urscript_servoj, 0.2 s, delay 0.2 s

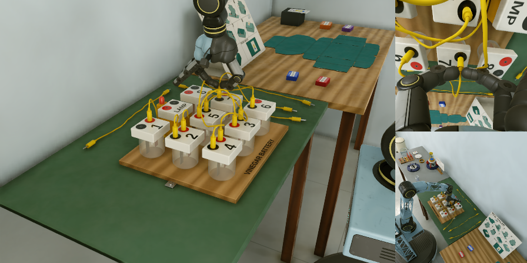R joints 19 10 15 115 -19 57 8, 587 -111 140, 0 -24 -97, 100 -2 0, 2, tips 0 -15 158, 30 124 157, 0 11 160, -30 124 157. Torso joints 265. Base. Camera 215 894 598, 35 -80 -50, -92 -40 0
servoj([0.3311, 0.1674, 0.2705, 2.0032, -0.3403, 0.9908, 0.1463])
rq_move(251)
set_thumb([0.000, -0.015, 0.158])
set_index([0.030, 0.124, 0.157])
set_middle([0.000, 0.011, 0.160])
set_ring([-0.030, 0.124, 0.157])
set_torso([0.265])
set_base([0.000, 0.000, 0.0000])

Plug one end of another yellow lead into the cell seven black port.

servoj([0.3292, 0.1757, 0.2684, 2.0136, -0.3466, 0.9740, 0.1544])
rq_move(255)
set_thumb([0.000, -0.011, 0.156])
set_index([0.030, 0.124, 0.158])
set_middle([0.000, 0.004, 0.157])
set_ring([-0.030, 0.123, 0.159])
